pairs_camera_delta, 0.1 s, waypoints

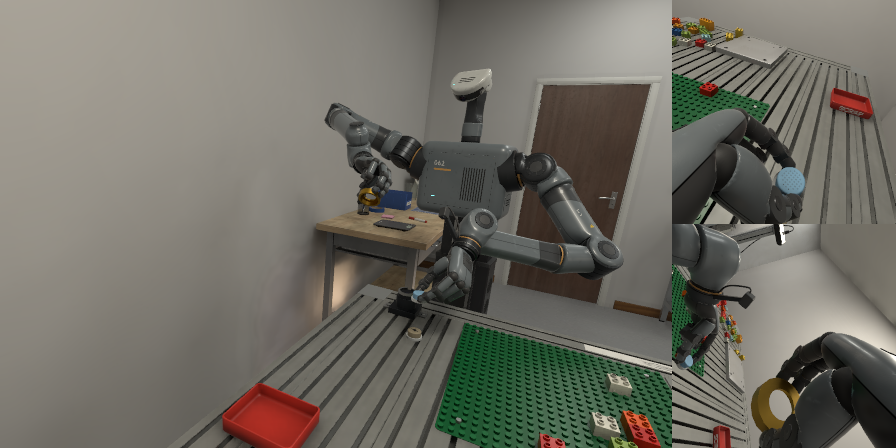R 87 -74 910, -31 80 -52, 59 -27 -76, 49, tips 16 14 124, 27 81 125, 6 79 124, -14 43 56. L 192 155 783, -75 63 18, -9 -36 93, 12, tips 15 -26 123, 25 -65 125, 6 -45 64, -14 -43 57. Base. Camera 426, 6 -97 -23

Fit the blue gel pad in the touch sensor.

R: position x=+0 y=+1 z=+0 grip=-16 thumb thumb_x=+2 thumb_y=+22 thumb_z=-4 index index_x=-1 index_y=-12 index_z=-1 middle middle_x=+0 middle_y=-9 middle_z=-2 ring ring_x=+0 ring_y=+0 ring_z=+0 | L: position x=+8 y=-6 z=+50 rotation rx=+0.8 ry=-5.3 rz=-1.1 grip=-12 thumb thumb_x=+4 thumb_y=-15 thumb_z=-4 index index_x=-1 index_y=+15 index_z=-5 middle middle_x=+0 middle_y=+0 middle_z=+1 ring ring_x=+0 ring_y=+0 ring_z=+0 | base forward=+0 left=+0 turn_left=+0.0
